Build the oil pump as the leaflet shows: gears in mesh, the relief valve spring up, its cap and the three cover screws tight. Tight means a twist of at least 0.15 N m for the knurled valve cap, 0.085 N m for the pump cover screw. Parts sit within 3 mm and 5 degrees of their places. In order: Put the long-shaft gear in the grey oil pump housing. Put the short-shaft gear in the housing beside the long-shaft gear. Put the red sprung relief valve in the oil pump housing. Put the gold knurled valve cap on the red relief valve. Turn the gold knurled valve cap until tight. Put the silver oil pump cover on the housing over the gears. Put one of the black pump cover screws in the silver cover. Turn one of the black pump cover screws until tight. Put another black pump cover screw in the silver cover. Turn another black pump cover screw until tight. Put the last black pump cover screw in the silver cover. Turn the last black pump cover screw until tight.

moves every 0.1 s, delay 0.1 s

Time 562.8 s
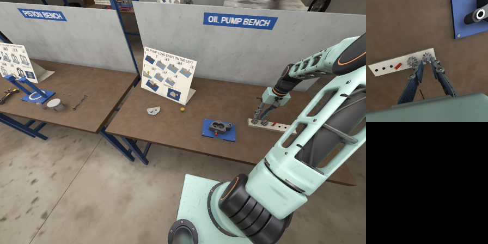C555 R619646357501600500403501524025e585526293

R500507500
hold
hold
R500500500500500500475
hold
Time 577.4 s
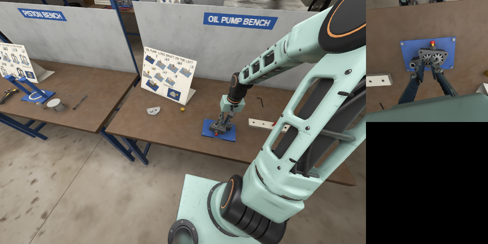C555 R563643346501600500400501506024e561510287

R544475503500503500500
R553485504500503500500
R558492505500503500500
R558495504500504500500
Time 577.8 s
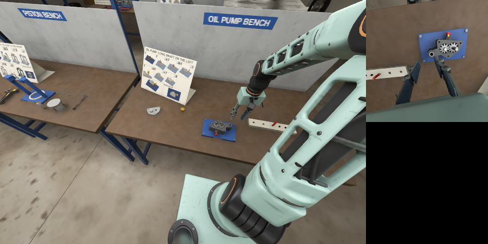C555 R583634347501600500400501510046e565508281

R558496503500504500500
R559497504500504499500e527513503
R558497504500503499500e527514504
R558496504500503499500
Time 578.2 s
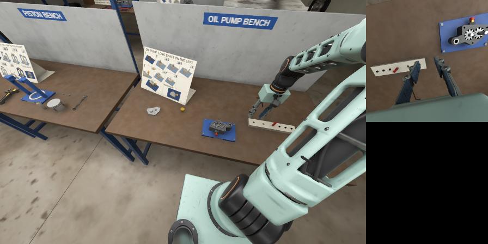C555 R609632348500600500401500516046e575513282

R557496504500504500500
R557499504500504499500
R557507504501504499500
R551515504501503499500
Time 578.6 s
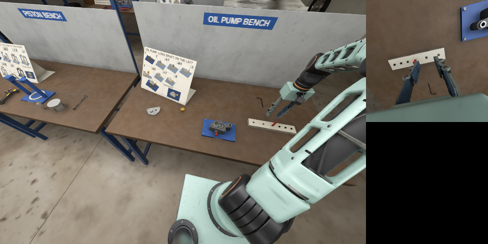C555 R634631349500600499402500521046e587522285

R536525502500502499500
R518530501500501499500
R506523501501501499500
R501512501
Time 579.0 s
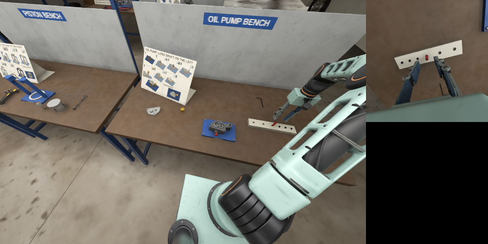C555 R647642350500600499403500524046e597533289

R499505500
hold
hold
hold
hold
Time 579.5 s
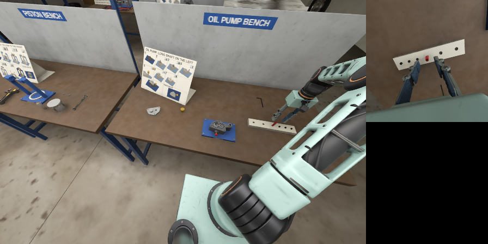C555 R647644350501600500403501524046e597534290

R500508500500500500478
R500515499
R500516499
R500511500
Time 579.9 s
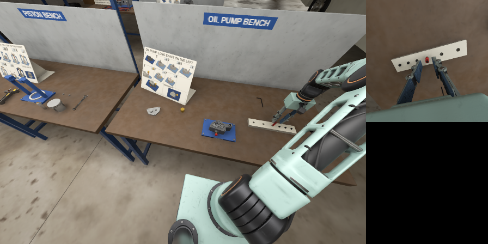C555 R647648350501600500403501524027e598535290

R499506500
R500502500
hold
R500500500500500500476
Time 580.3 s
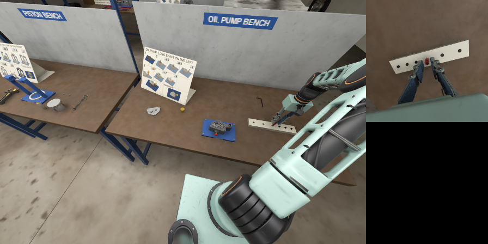C555 R647650350501600500403501524024e599536291

R500500500
hold
hold
hold
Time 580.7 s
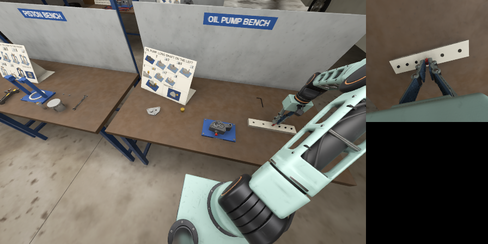C555 R647650350501600500403501524010e599536291

hold
hold
hold
R500492500
R500483500
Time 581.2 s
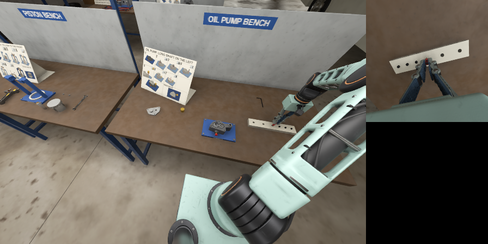C555 R647650350501600500403501524010e599536291

R498473500
R494466500
R481459499499500500500
R467456498
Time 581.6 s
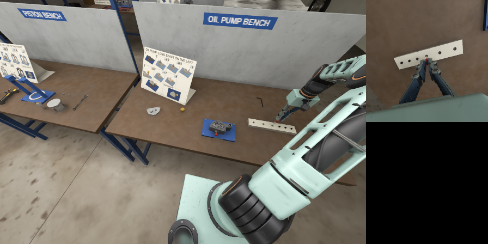C555 R646639350501600500403501524010e595531288

R453465497
R445478496e470472485
R440491496e471476487
R438499495e472480490
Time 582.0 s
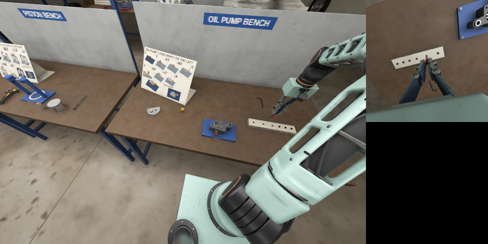C555 R627624349502600500403502524010e582517283

R438504496
R438506496
R437508496
R439510495
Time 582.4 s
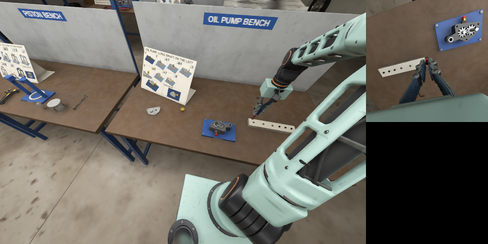C555 R600626348501600500403502524010e570509279

R448513495
R459515496
R477514499
R492511500
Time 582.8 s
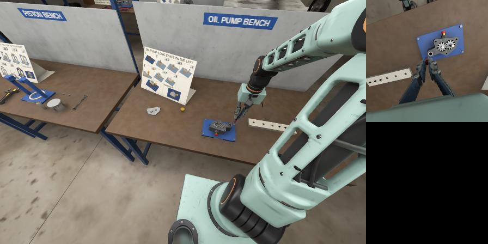C555 R577631346502600500403502524010e562507279

hold
hold
R500500500
hold
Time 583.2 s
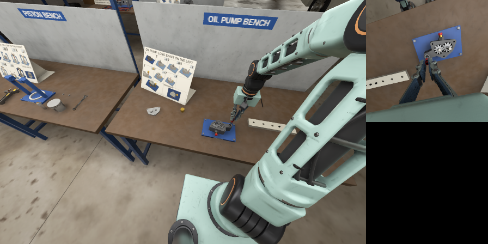C555 R575634346501600499403501524010e562508280

hold
hold
R500504499
R500507499
R500509500
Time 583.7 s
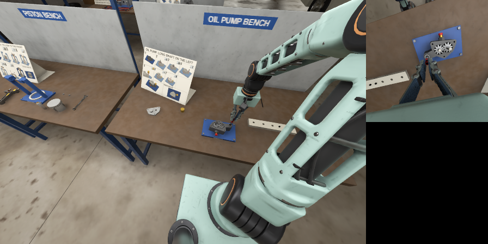C555 R575635346501600499403501524010e562508281

R500508500
hold
R500501500
hold
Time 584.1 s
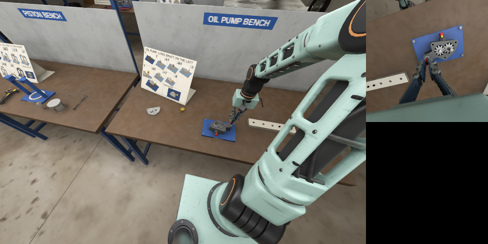C555 R575638346501600499403501524010e563509282

hold
R500507500
R500514500
R500519500
R500519500
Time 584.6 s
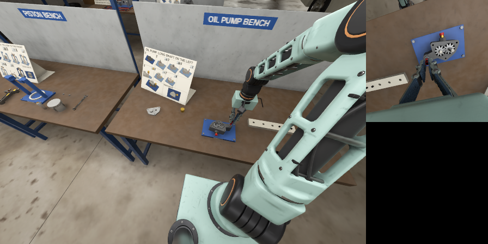C555 R575641346501600499403501524010e564510284

R501515500
R501510500
R500505500
hold
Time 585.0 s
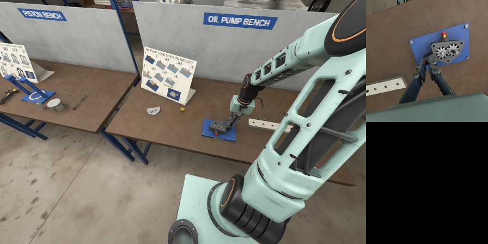C555 R575647346500600499403501524010e566512288

hold
R500501500500500500514
R500501500500500500512
hold
hold
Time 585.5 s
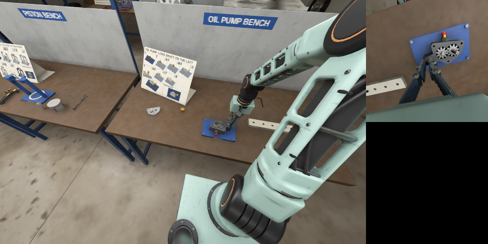C555 R575647346501600499403501524010e565512288

hold
R500501500
hold
hold
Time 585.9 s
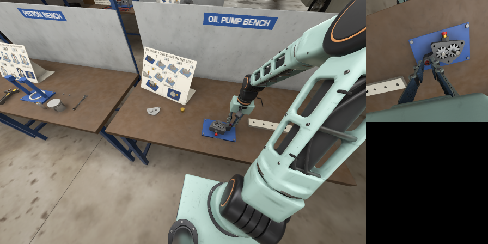C555 R575648346501600499403501524022e565513288

hold
R499491500
R497482501500498500534
R488473506500491500500
R478470513500482500500
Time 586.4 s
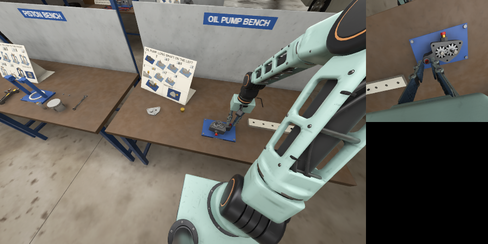C555 R574644346501600500403501523025e564511286

R465477520500473500500
R455487524499466500500
R449496527499462500500e498510519
R449502528500462500500
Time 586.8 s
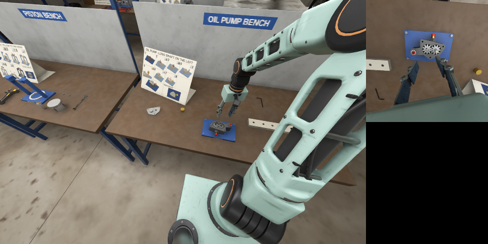C555 R560634354501600500401501484056e560510286

R450504528500462501500
R449505528500463501500
R450505527500464501500
R450505526500463501500
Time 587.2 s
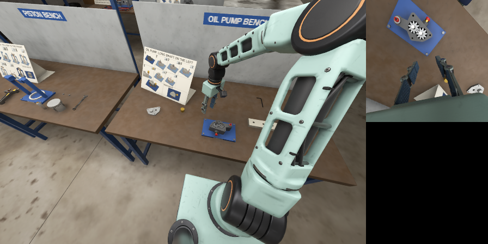C555 R538635367501600499426500433056e559517298

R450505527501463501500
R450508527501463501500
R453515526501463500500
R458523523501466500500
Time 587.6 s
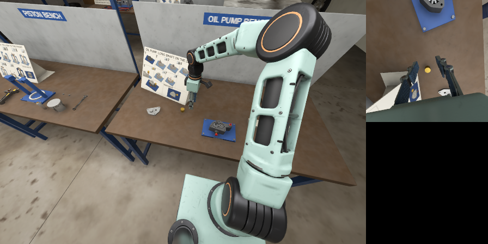C555 R516638379501600499474499403056e553528312

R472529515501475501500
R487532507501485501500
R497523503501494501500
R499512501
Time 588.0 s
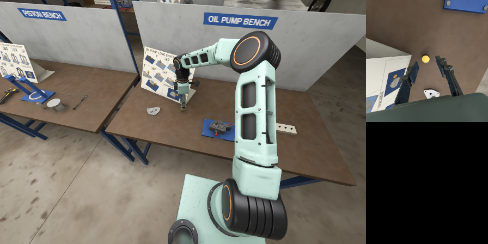C555 R504650387501600499513499401056e547541322

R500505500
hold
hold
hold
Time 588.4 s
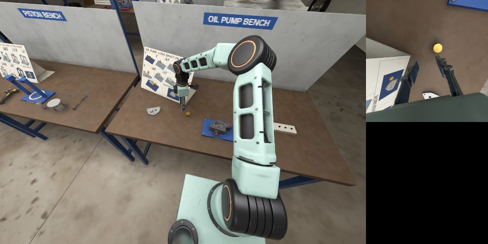C555 R503653387501600499514499401056e547543323

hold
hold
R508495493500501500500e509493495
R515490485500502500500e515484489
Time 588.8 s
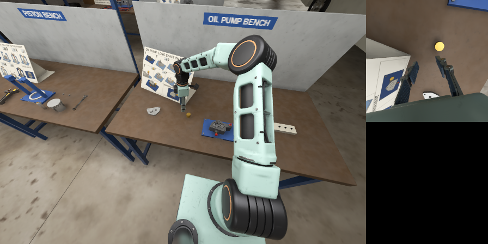C555 R503653387501600500514500401056e547543323

R521491479500503500500e516480485
R521496477500503500500e515481485
R514503485
R505507495499501500500
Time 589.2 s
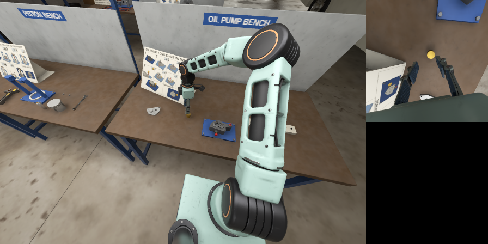C555 R511650379501600500510500401056e554535317

R500507500
hold
hold
hold
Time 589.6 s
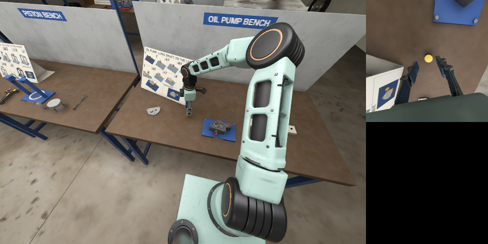C555 R512652377501600499510499400056e555535317

hold
R503508497500500500486
R505516494
R504519496
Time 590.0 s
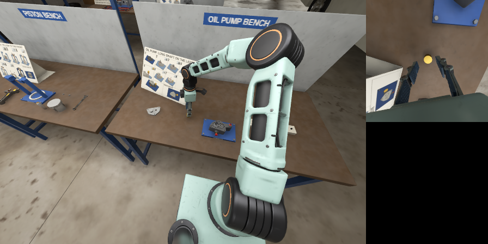C555 R513654376501600499510499400054e555535318

R502515499
R500508500
hold
R500500500
